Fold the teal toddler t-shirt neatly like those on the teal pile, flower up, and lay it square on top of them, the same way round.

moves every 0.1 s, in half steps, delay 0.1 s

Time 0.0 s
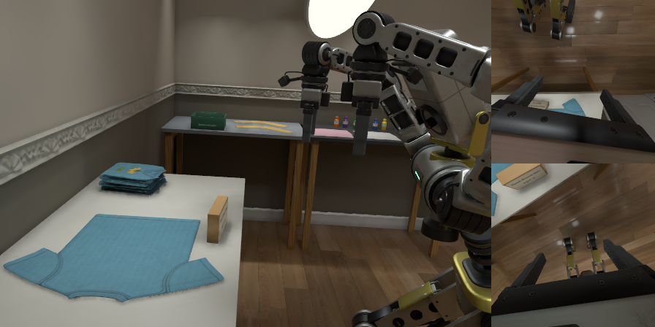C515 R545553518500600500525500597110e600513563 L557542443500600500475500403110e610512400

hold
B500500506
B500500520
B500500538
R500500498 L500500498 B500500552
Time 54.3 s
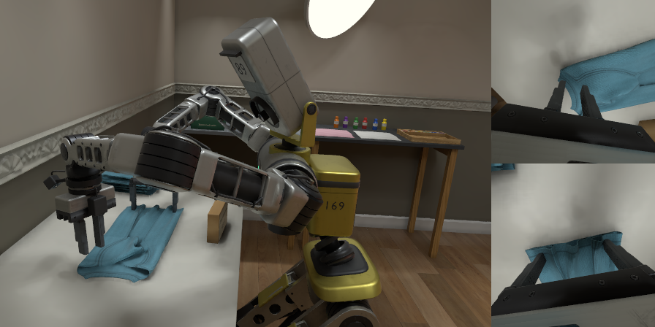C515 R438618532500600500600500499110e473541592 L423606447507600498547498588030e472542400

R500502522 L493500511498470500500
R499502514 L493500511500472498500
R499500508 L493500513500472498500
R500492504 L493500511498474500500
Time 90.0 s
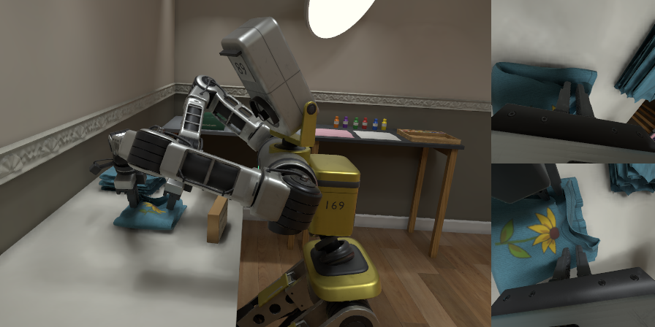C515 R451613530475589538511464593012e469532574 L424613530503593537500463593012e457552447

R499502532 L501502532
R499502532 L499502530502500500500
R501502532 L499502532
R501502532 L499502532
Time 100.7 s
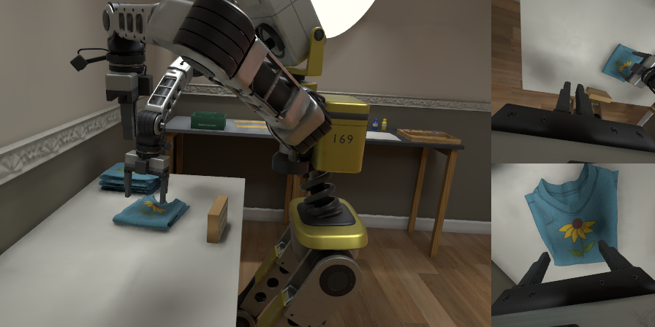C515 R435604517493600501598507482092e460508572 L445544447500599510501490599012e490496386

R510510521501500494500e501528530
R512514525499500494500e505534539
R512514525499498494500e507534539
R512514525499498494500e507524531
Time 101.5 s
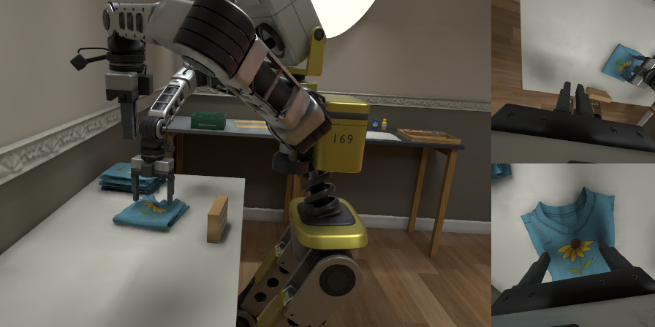C515 R439611525500600501599500483092e461518581 L445544447500599510501490599012e490496386

R500520500
R500516500
R500512500e499518506
R500508500e501522510
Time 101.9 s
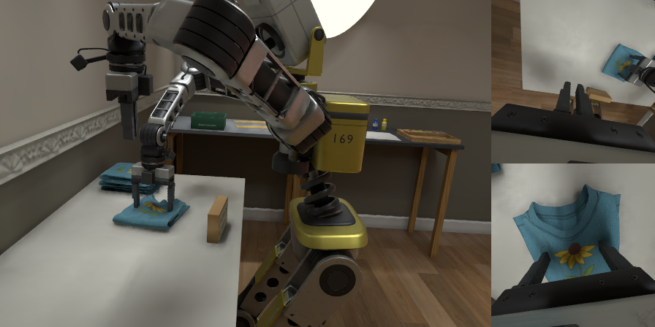C515 R439615525500600501599500483092e460521581 L445544447500599510501490599012e490496386

R500506500e501518508
hold
hold
hold
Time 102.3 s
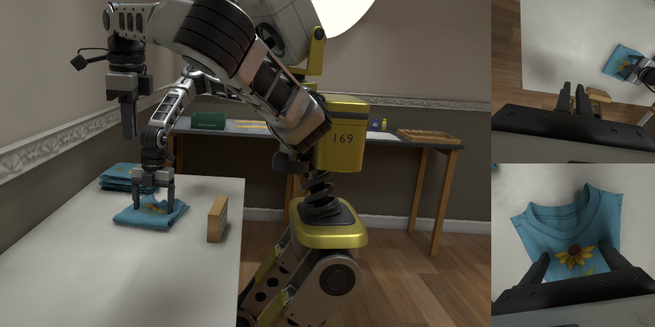C515 R439616525500600501598500483092e461523582 L445544447500599510501490599012e490496385

hold
R504502502500504500500
R505502506500508500500
R509502509500510500500
R511502509500510500500
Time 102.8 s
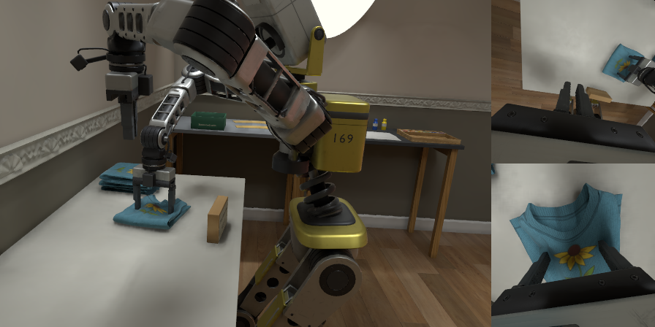C515 R440616526500600501598500478092e461523583 L445544447500599510501490599012e490496385

R511502509500512500500
R511502511500512500500
R513502513500514500500
R515500513500516498500
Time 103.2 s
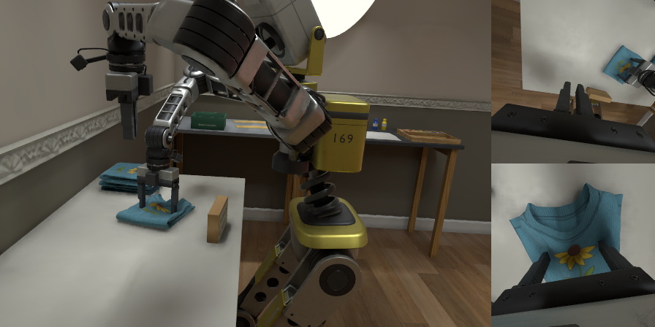C515 R443616529500600500595501467092e463523586 L445544447500599510501490599012e490496385

R515500513500516498500
R515502513500516500500e510510519
R515502515500518500500e514520525
R517502515500518498500
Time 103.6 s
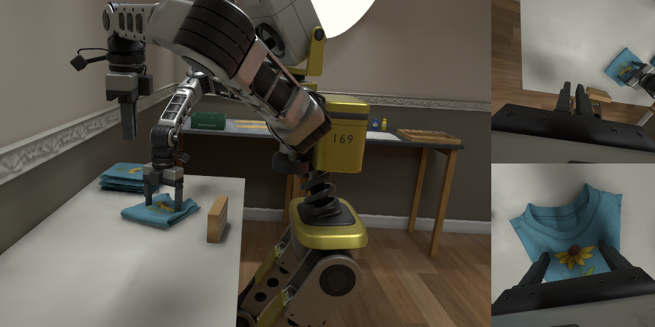C515 R445616531500600500590500457092e465525590 L445544447500599510501490599012e490497386

R517500515500520498500
R517500517500520500500
R516502519500520500500
R519502518500520498500
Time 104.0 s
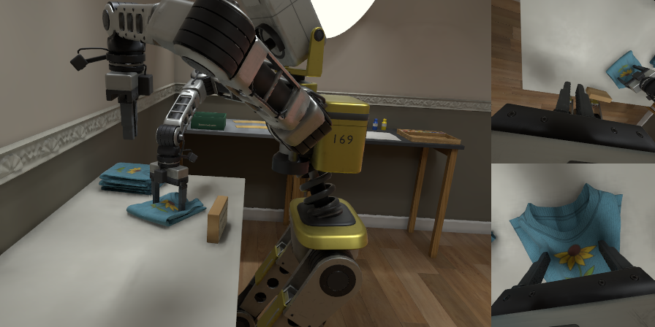C515 R449616535500600500583500444092e468525595 L445544447500599510501490599012e490496386

R519500518500522498500
R519500518500522498500
R521502518500522498500
R521502518500522498500
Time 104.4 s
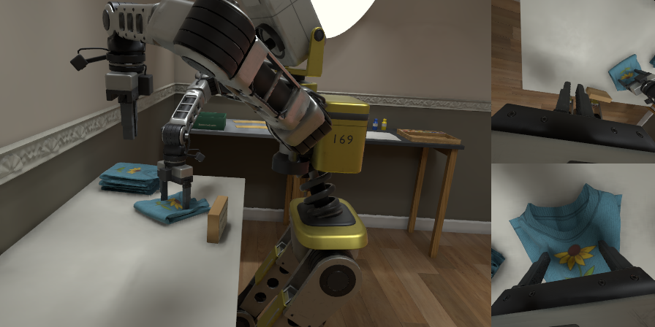C515 R453616539501600500572499431092e471526599 L445544447500599510501490599012e490496386

R521502518500524498500
R523502518502524498500e522520526
R522502520502524496500
R523500518500522496500
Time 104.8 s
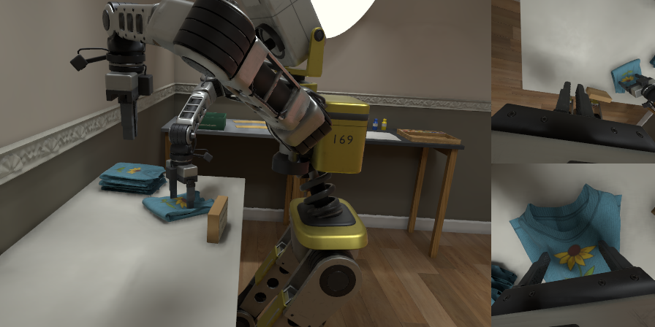C515 R458616543503600501559499419092e476528604 L445544447500599510501490599012e490497386

R525500516500522496500
R525502516500524496500
R525502516500524496500
R527500516502522496500
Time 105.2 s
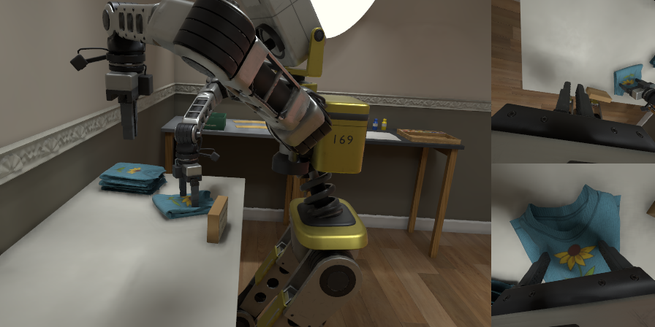C515 R463616546505600500543498410092e480529608 L445544447500599510501490599012e490497386

R529500515503522494500
R529502513501522494500
R529502513501522494500
R529500513503522494500
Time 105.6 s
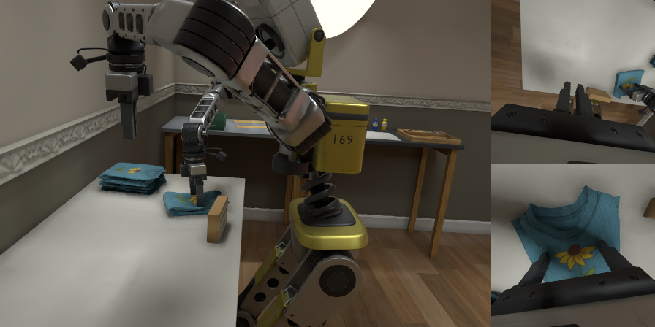C515 R469616549509600500528498404092e485530611 L445544447500599510501490599012e490497386

R529500511503522494500
R529500509503522492500e521514514 Le498500500
R529500509503520492500
R532502507503520492500
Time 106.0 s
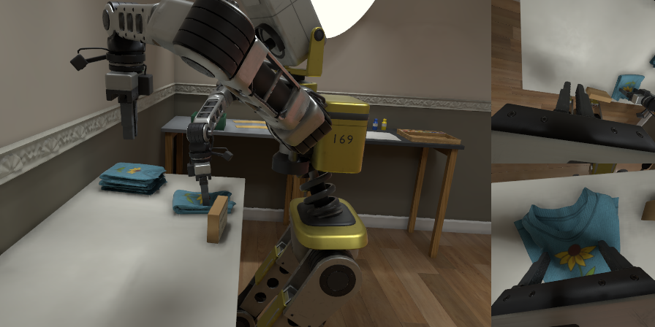C515 R476616551514599500512499401092e489532614 L445544447500599510501490599012e490497385

R532502507503520492500
R530500505503518492500
R530500505503510494500
R530500503501504494500
